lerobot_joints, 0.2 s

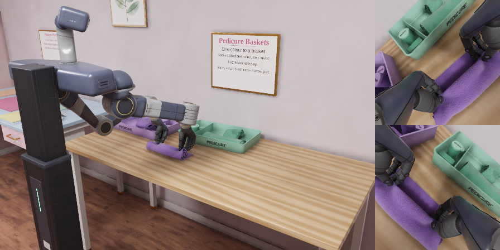R joints 19 73 -94 53 77 -62 30, 589 -90 41, -42 4 -91, 90 16 -41, 2, tips 17 38 124, 22 54 125, 4 54 125, -13 49 122, -28 50 109. L joints -9 48 -4 51 8 -85 5, 589 71 42, -42 -3 -91, -90 18 40, 0, tips 16 -40 124, 21 -55 126, 4 -54 125, -13 -48 122, -28 -50 109. Torso joints 607. Base. Camera -721 -1155 751, 75 58 -32, 61 -79 -2
{"right_j1.pos": 18.5, "right_j2.pos": 72.8, "right_j3.pos": -93.7, "right_j4.pos": 52.9, "right_j5.pos": 76.9, "right_j6.pos": -62.5, "right_j7.pos": 29.8, "right_grip.pos": 2, "right_thumb_x.pos": 17.2, "right_thumb_y.pos": 37.6, "right_thumb_z.pos": 124.3, "right_index_x.pos": 22.0, "right_index_y.pos": 54.3, "right_index_z.pos": 125.4, "right_middle_x.pos": 4.0, "right_middle_y.pos": 54.4, "right_middle_z.pos": 124.5, "right_ring_x.pos": -12.7, "right_ring_y.pos": 48.6, "right_ring_z.pos": 121.7, "right_little_x.pos": -27.5, "right_little_y.pos": 50.5, "right_little_z.pos": 109.3, "left_j1.pos": -9.3, "left_j2.pos": 47.6, "left_j3.pos": -4.0, "left_j4.pos": 51.4, "left_j5.pos": 7.8, "left_j6.pos": -85.4, "left_j7.pos": 4.6, "left_grip.pos": 0, "left_thumb_x.pos": 16.2, "left_thumb_y.pos": -40.4, "left_thumb_z.pos": 123.7, "left_index_x.pos": 20.8, "left_index_y.pos": -55.1, "left_index_z.pos": 125.8, "left_middle_x.pos": 3.6, "left_middle_y.pos": -53.7, "left_middle_z.pos": 125.2, "left_ring_x.pos": -13.0, "left_ring_y.pos": -47.9, "left_ring_z.pos": 121.5, "left_little_x.pos": -28.0, "left_little_y.pos": -49.7, "left_little_z.pos": 109.0, "t1.pos": 607.2, "forward.pos": 0.0, "left.pos": 0.0, "turn_left.pos": 0.0}

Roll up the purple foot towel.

{"right_j1.pos": 18.1, "right_j2.pos": 72.7, "right_j3.pos": -93.4, "right_j4.pos": 51.8, "right_j5.pos": 77.2, "right_j6.pos": -62.5, "right_j7.pos": 28.9, "right_grip.pos": 0, "right_thumb_x.pos": 17.7, "right_thumb_y.pos": 59.0, "right_thumb_z.pos": 115.4, "right_index_x.pos": 20.3, "right_index_y.pos": 41.1, "right_index_z.pos": 120.0, "right_middle_x.pos": 4.5, "right_middle_y.pos": 49.6, "right_middle_z.pos": 122.5, "right_ring_x.pos": -12.5, "right_ring_y.pos": 48.7, "right_ring_z.pos": 121.4, "right_little_x.pos": -27.0, "right_little_y.pos": 51.1, "right_little_z.pos": 109.2, "left_j1.pos": -9.3, "left_j2.pos": 47.9, "left_j3.pos": -4.0, "left_j4.pos": 50.3, "left_j5.pos": 7.9, "left_j6.pos": -84.9, "left_j7.pos": 4.4, "left_grip.pos": 0, "left_thumb_x.pos": 17.2, "left_thumb_y.pos": -61.4, "left_thumb_z.pos": 114.7, "left_index_x.pos": 19.8, "left_index_y.pos": -41.7, "left_index_z.pos": 120.4, "left_middle_x.pos": 4.6, "left_middle_y.pos": -47.8, "left_middle_z.pos": 122.5, "left_ring_x.pos": -12.8, "left_ring_y.pos": -48.5, "left_ring_z.pos": 122.0, "left_little_x.pos": -28.0, "left_little_y.pos": -49.7, "left_little_z.pos": 109.0, "t1.pos": 607.2, "forward.pos": 0.0, "left.pos": 0.0, "turn_left.pos": 0.0}
